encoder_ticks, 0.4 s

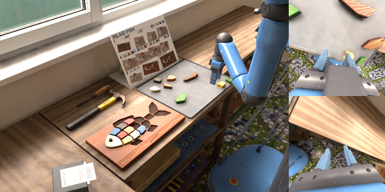R joints 12 -3 140 0 -108 120, 442 -292 200, 47 -10 -87, 64 -65 42, 42. L joints -20 -7 123 -1 -114 41, 365 113 72, 4 0 -100, 37 -93 2, 55. Torso joints 609. Base. Camera -441 1143 876, 66 -47 -59, -58 -82 1
2186,2015,3640,2051,819,3415,42,1818,1969,3449,2040,752,2519,55,609,0,0,2048

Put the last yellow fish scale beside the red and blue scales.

2185,2014,3641,2051,819,3415,42,1707,2012,3354,2048,778,2528,55,609,0,0,2048
